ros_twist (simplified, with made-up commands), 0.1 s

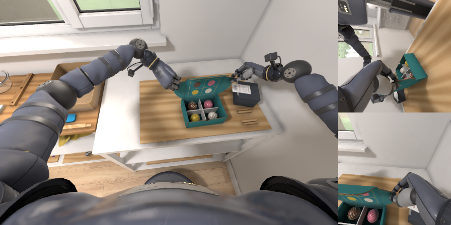R 567 -304 187, 6 58 -82, 100 -9 1, 0, tips 15 40 125, 16 55 126, 7 43 74, -10 41 66, -22 39 60. L 532 -40 180, 25 -65 -72, 94 34 1, 0, tips 15 -40 124, 17 -52 125, 6 -43 70, -10 -40 62, -21 -39 56. Base. Camera 118 -1 638, 51 0 -86, -1 -100 0

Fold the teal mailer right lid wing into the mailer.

right_twist: {linear: {x: -0.016, y: -0.002, z: 0.002}, angular: {x: 0.09, y: -0.09, z: -0.67}}
right_gripper: {position: 0.000}
right_thumb: {thumb_x: 0.000, thumb_y: 0.056, thumb_z: -0.028}
right_index: {index_x: 0.008, index_y: -0.023, index_z: -0.027}
right_middle: {middle_x: 0.000, middle_y: 0.000, middle_z: -0.011}
right_ring: {ring_x: 0.000, ring_y: 0.000, ring_z: -0.012}
right_little: {little_x: 0.000, little_y: 0.000, little_z: 0.000}
left_twist: {linear: {x: -0.013, y: 0.004, z: -0.001}, angular: {x: -0.01, y: -0.08, z: 0.57}}
left_gripper: {position: 0.000}
left_thumb: {thumb_x: 0.000, thumb_y: 0.000, thumb_z: 0.000}
left_index: {index_x: 0.000, index_y: 0.000, index_z: 0.000}
left_middle: {middle_x: 0.000, middle_y: -0.001, middle_z: -0.017}
left_ring: {ring_x: 0.001, ring_y: 0.001, ring_z: -0.017}
left_little: {little_x: -0.006, little_y: -0.001, little_z: -0.016}
cmd_vel: {linear: {x: 0.000, y: 0.000}, angular: {z: 0.00}}
